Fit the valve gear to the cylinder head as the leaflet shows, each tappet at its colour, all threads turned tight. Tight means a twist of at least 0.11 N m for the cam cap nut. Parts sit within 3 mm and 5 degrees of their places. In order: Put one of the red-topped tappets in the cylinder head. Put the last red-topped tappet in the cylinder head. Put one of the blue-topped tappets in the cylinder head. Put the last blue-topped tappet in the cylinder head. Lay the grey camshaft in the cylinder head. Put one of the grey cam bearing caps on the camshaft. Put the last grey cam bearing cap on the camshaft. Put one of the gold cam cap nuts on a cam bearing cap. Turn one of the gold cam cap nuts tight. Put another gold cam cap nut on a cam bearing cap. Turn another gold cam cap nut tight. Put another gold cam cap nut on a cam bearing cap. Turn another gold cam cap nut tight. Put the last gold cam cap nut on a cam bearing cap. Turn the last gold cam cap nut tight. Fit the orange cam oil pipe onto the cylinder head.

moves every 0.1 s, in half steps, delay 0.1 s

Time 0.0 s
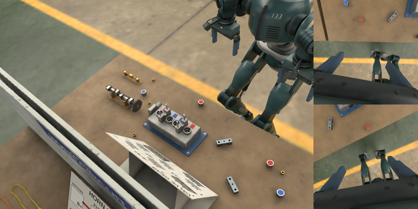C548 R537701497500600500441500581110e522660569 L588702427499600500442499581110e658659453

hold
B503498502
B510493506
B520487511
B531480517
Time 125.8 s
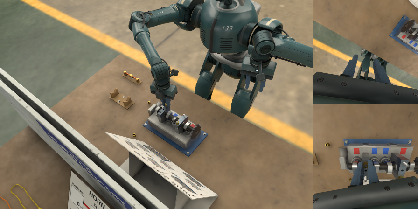C548 R468752466500600500582500443012e447684537 L558709442500600500409500542041e626688443

R500502500503610500500
R500502500503610500500e513480498
R500502500500608500500
R500502500501610502500
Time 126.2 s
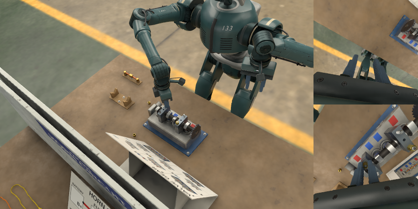C548 R468752466500600500515500401012e449680537 L558710442500600500409500542041e626689443

R500502500503610500500
R500502500502602499510
R500502500500564500500
hold
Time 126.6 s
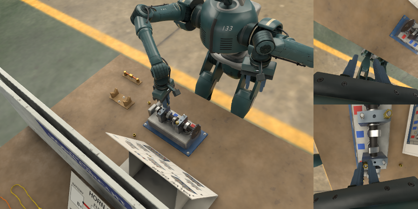C548 R468752467501600500439500421015e451676536 L558710442500600500409500542041e626689443

hold
R500498500500492500500
R500500500500456500500
R500500500500416500500
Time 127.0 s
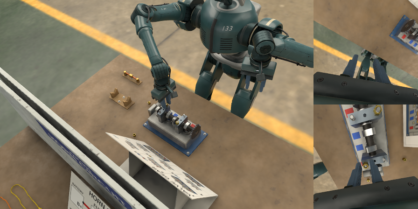C548 R468752467500600500433500425022e451676536 L558710442500600500409500542041e626689443

R500500500500396500500e490516500
R500500500500392500500
R500500500499392498500
R500500500499392498500
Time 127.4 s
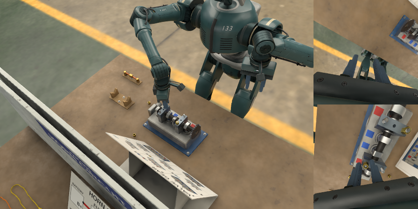C548 R468752467500600501497501400022e449679537 L558709442500600500409500542041e626689443

R499500498498392501500
R500500500498392501500
R500500500500394500500
R500500500499392498500
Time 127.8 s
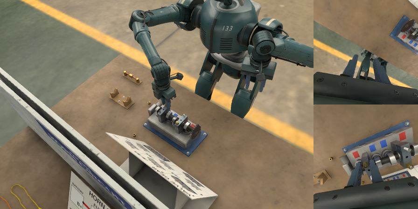C548 R468752466500600500570500429022e447684537 L558710442500600500409500542041e626689443

R500500500499392498500e496510501
R500500500500392500500
R500500500498394501500
R500500500497394500500
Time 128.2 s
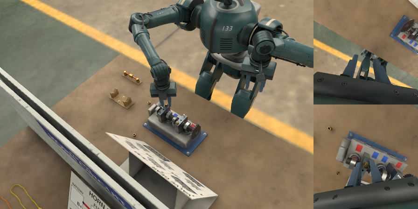C548 R468752466500600501600500502022e446687537 L558710442500600500409500542041e626689443

R500500500499392498500
R500500500500392500500
R500500500500392500500
R500500500500392500500
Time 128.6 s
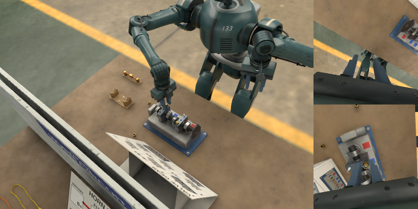C548 R468752466500600500568500573022e444690537 L558710442500600500409500542041e626689443

R500500500497392500500e497508500
R500500500499394498500
R500500500500392500500
R500502500498392501500
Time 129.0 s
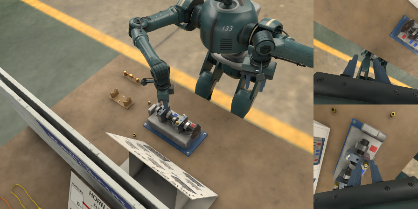C548 R468752467501600500494500600022e444693537 L558710442500600500409500542041e626689443

R500500500497392500500
R500500500500394500500
R500500500500392500500e500506497
R502500499500400500500
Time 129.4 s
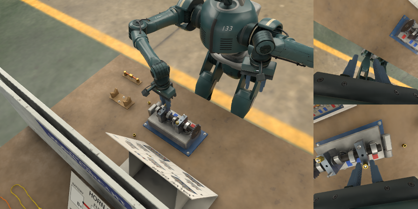C548 R468752467500600500424500565022e443695537 L558710442500600500409500542041e626689443

R500500500500436500500
hold
hold
R500500500500500500478
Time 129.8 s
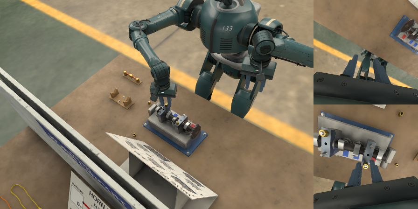C548 R468752466500600501403500522022e443696537 L558710442500600500409500542041e626689443

hold
hold
hold
hold
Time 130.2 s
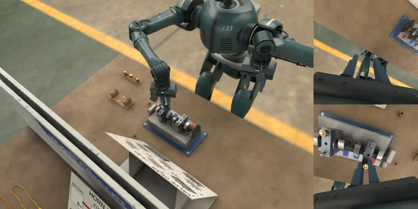C548 R468752466500600501402500522013e443696537 L558710442500600500409500542041e626689443

hold
R500500500500546500500
R500500500500590500500
R500500500500606500500e501488502
R500500500500606500500
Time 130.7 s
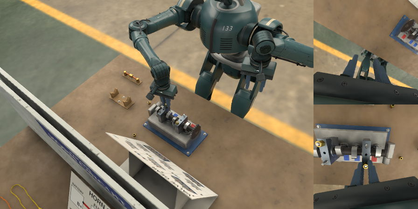C548 R468752466500600500415500553012e443696537 L558710442500600500409500542041e626689443

R500500500500608500500
R500500500502610499500
R500500500502608499500
R500500500503608500500e506484498
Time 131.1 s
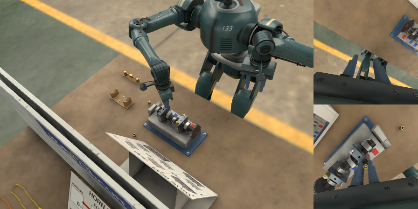C548 R468752466501600500479500598012e443693537 L558710442500600500409500542041e626689443

R500500500501608502500
R500500500501608502500
R500500500500608500500
R500500500500608500500
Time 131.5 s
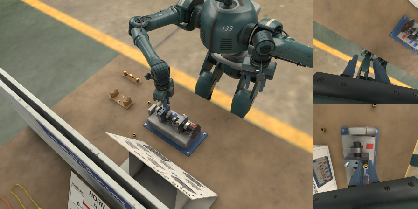C548 R468752467500600500555500583012e444691537 L558710442500600500409500542041e626689443

R500500500502608499500
R500500500503608500500e508484497
R499500498503608500500
R499500498502608499500
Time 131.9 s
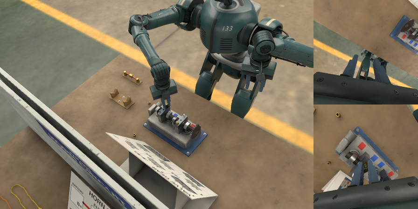C548 R468752467500600500598500518012e445688537 L558709442500600500409500542041e626689443

R499502498500608500500
R499502498501608502500e510478500
R499502498501608502500
R499502498500608500500
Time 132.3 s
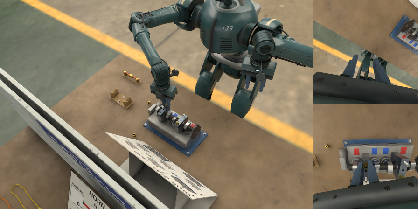C548 R468752467500600500581500441012e446684537 L558710442500600500409500542041e626689443

R499502498502610499500
R499502498503610500500
R499502498501608502500
R500502500500606500500
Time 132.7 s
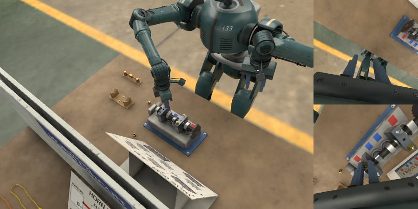C548 R469752467501600500513500401012e448681537 L558710442500600500409500542041e626689443

R500502500501606502500e516476498
R500502500503602500510
R500502500502564499500
R500500500500522500500
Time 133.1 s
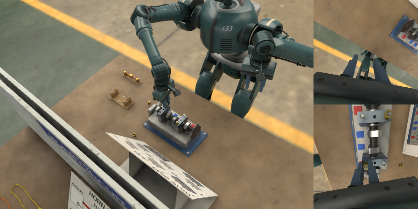C548 R468752466500600500439500420016e451676536 L558710442500600500409500542041e626689443

hold
R500500500500492500500
R500500500500456500500
R498500501500416500500
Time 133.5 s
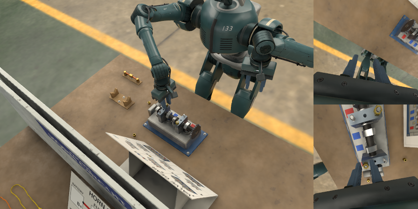C548 R469752466501600500433501426022e451676536 L558710442500600500409500542041e626689443

R500500500500396500500
R499500498497392500500
R500500500497392500500
R500500500500392500500
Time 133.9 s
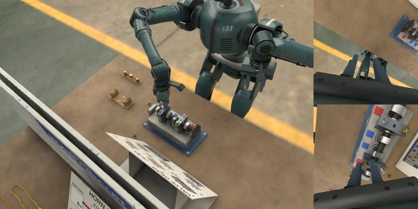C548 R468752466501600500497500400022e449680537 L558710442500600500409500542041e626689443

R500500500500392500500e494514499
R500500500498392501500
R498500501498392501500
R500500500499392498500
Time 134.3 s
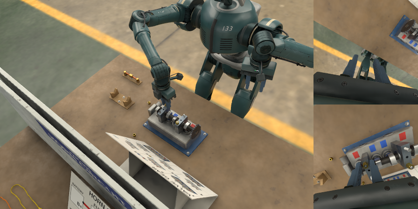C548 R468752466500600500570500429022e447684537 L558710442500600500409500542041e626689443

R500500500499392498500
R500500500500392500500
R500500500500392500500
R500500500497394500500e496508501
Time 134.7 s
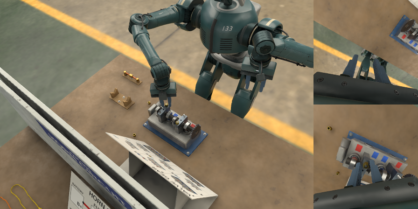C548 R468752467500600500600500502022e445688537 L558710442500600500409500542041e626689443

R500500500497392500500
R500500500498392501500
R500502500500392500500
R500500500500392500500
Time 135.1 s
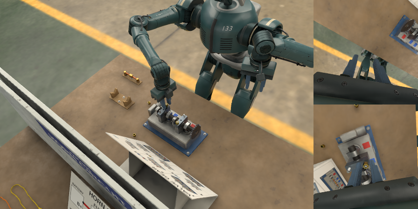C548 R468752466500600500569500573022e444690537 L558710442500600500409500542041e626689443

R500500500500392500500
R500500500500392500500
R500500500499392498500
R500500500499392498500e498504501
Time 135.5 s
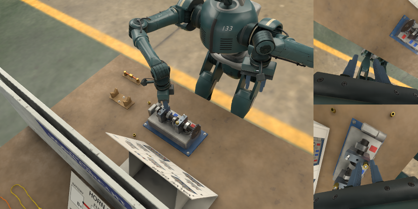C548 R468752466500600500495500600022e444693537 L558710442500600500409500542041e626689443

R500500500498392501500
R502500499498392501500
R500500500500392500500
R500500500500400500500
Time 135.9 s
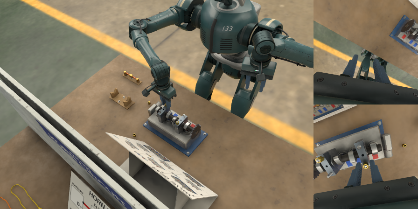C548 R468752466500600500424500565022e443695537 L558710442500600500409500542041e626689443

R500500500500436500500
R500502500500476500500
R500500500
R500500500500500500478
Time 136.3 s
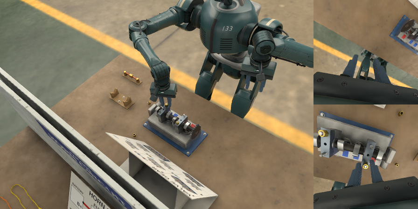C548 R468752466500600501403500522022e443696537 L558710442500600500409500542041e626689443

hold
hold
hold
hold
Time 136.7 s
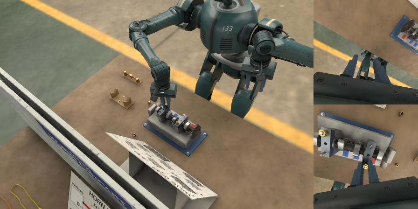C548 R468752466500600501402500522013e443696537 L558710442500600500409500542041e626689443

hold
R500500500500546500500
R500500500500590500500
R500500500500606500500e501486502
R500500500500606500500
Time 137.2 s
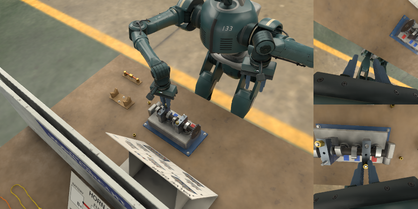C548 R468752466500600500415500553012e443696537 L558710442500600500409500542041e625689443

R500500500502608499500
R500500500502608499500
R500500500501608502500
R500500500501608502500
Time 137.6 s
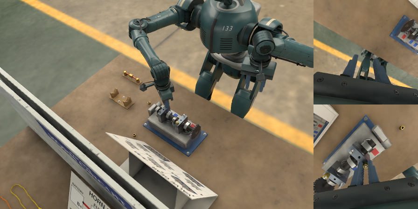C548 R468752467501600500478500598012e443694537 L558710442500600500409500542041e626689443

R500500500500608500500e504484499
R500500500500608500500
R500500500502608499500
R500500500502608499500
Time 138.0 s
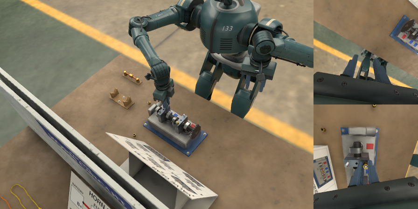C548 R468752467500600500555500583012e444691537 L558710442500600500409500542041e626689443

R500500500503608500500
R500500500503610500500
R500500500503608500500e507482500
R500500500500608500500
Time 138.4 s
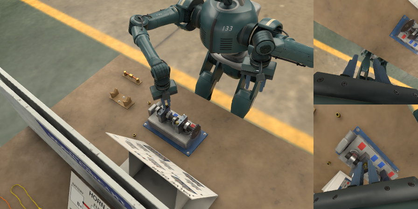C548 R468752467500600500599500517012e445689537 L558710442500600500409500542041e626689443

R499500498500608500500
R499500498502608499500
R499500498503608500500
R500500500503608500500e510480497
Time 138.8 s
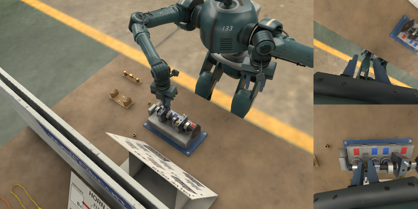C548 R468752467500600500581500441012e446685537 L558710442500600500409500542041e626689443

R500500500500608500500
R500502500500608500500
R500502500501608502500
R500502500503608500500
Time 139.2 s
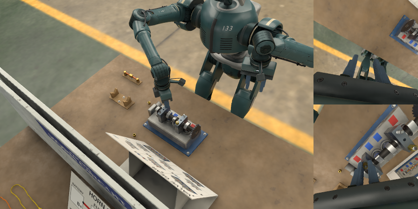C548 R468752467501600500514500401012e448681537 L558710442500600500409500542041e626689443

R500502500503608500500
R500502500501602502510e518476497
R500502500500564500500
R500502500502522499500
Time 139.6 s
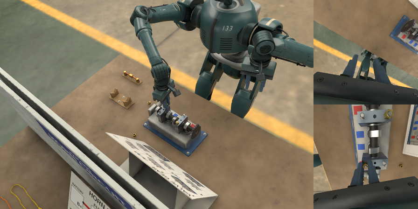C548 R468752466500600500439500420013e451677536 L558710442500600500409500542041e626689443

hold
R500498500500492500500
R500498500498456501500
R500500500500416500500
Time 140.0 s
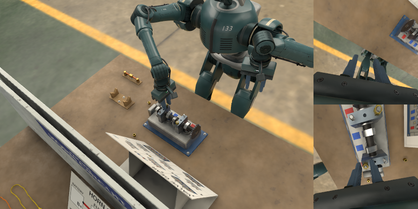C548 R468753466501600500433501426022e451677536 L558710442500600500409500542041e626689443

R498502501500396500500
R499500498497392500500
R500500500497392500500
R500500500500392500500
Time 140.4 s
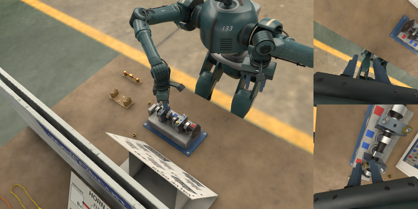C548 R468753466501600500497500400022e448681537 L558710442500600500409500542041e626689443

R500500500500392500500
R500500500498392501500
R500500500498392501500e494510502
R500500500500392500500
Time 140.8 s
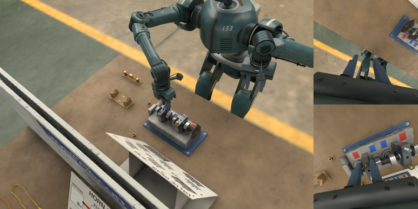C548 R468753466500600500570500429022e446685537 L558710442500600500409500542041e626689443

R500500500500392500500
R500500500499392498500
R500500500499394498500
R500500500499392498500
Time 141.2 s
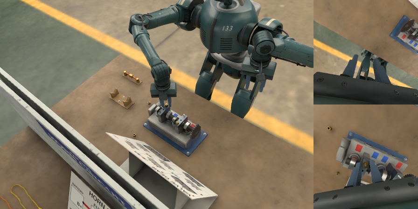C548 R468752466500600500600500501022e445688537 L558710442500600500409500542041e626689443

R500500500498392501500
R500500500498392501500e498506501
R500500500500394500500
R500500500500392500500
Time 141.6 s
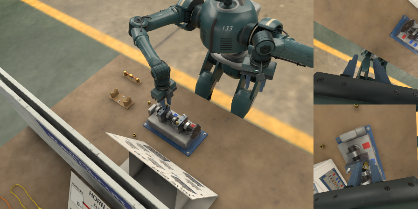C548 R468753467500600500568500573022e444691537 L558710442500600500409500542041e626689443

R500500500499392498500
R500500500499392498500
R500500500498392501500
R500500500498392501500
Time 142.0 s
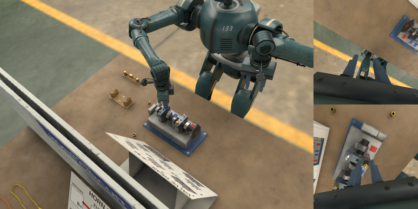C548 R468752466501600500495500600022e443694537 L558710442500600500409500542041e626689443

R500500500500392500500e500504497
R500500500500392500500
R500500500500392500500
R500500500500400500500
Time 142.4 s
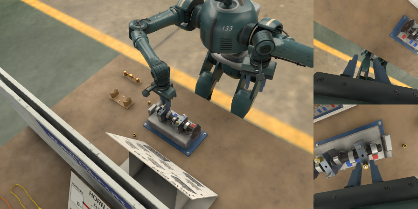C548 R468752466500600500424500565022e443695537 L558709442500600500409500542041e626689443

R500500500500436500500
hold
R500500500500496500500
R500500500500500500478
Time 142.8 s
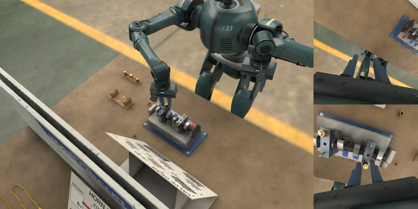C548 R468753467500600500403500523022e443697537 L558710442500600500409500542041e626689443

hold
hold
hold
hold
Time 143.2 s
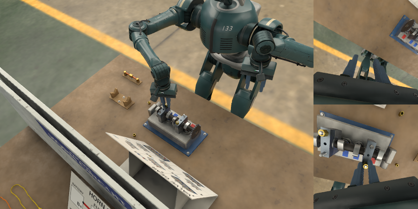C548 R468753467500600500403500522012e443697537 L558710442500600500409500542041e626689443

hold
R500500500500544500500
R500500500500590500500
R500500500500608500500
R500500500500608500500e503484500
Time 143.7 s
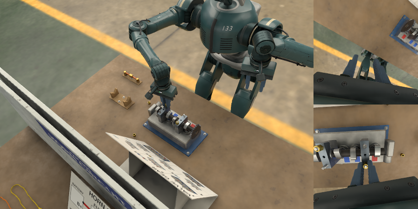C548 R468753467500600500420500561012e443696537 L558710442500600500409500542041e626689443

R500500500502608499500
R500500500502608499500
R500500500502608499500
R500500500500608500500
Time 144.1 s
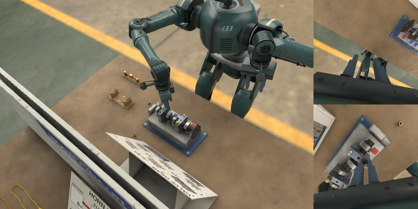C548 R468753467501600500489500599012e443694537 L558710442500600500409500542041e626689443

R500500500501608502500
R500500500503608500500
R500500500503608500500e506484498
R500500500500608500500
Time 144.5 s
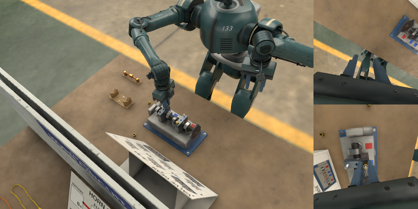C548 R468753467500600500563500577012e444692537 L558710442500600500409500542041e626689443

R500500500500608500500
R500500500503608500500
R500500500503608500500
R500500500502608499500
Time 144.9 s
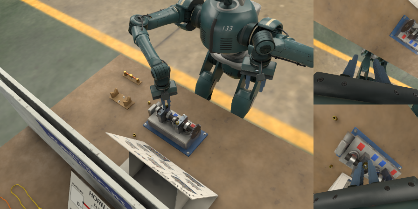C548 R468753467500600500600500508012e445689537 L558710442500600500409500542041e626689443

R500502500500608500500e507480500
R500502500502608499500
R500502500502608499500
R500502500503608500500
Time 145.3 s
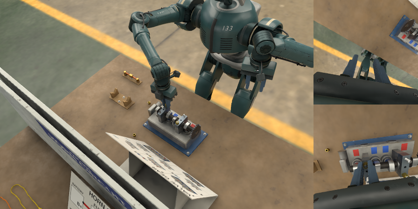C548 R468753467501600500574500433012e446685537 L558710442500600500409500542041e626689443

R500502500503608500500
R500502500503608500500
R500502500500608500500
R500502500500608500500e513476498
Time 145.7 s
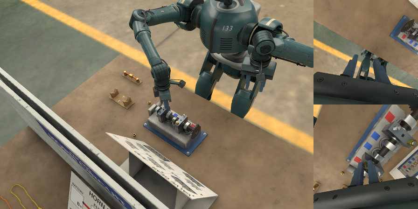C548 R468753466500600500504500400012e448682537 L558710442500600500409500542041e626689443

R500502500503608500500
R500502500503600500510
R500502500500564500500
R500500500500522500500
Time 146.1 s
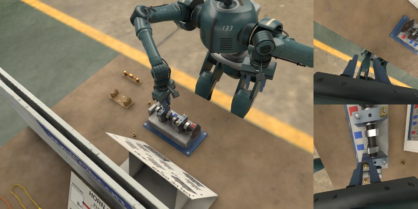C548 R468753466500600500435500424021e450677536 L558710442500600500409500542041e626689443

hold
R500498500500492500500
R500500500500458500500
R500500500500420500500
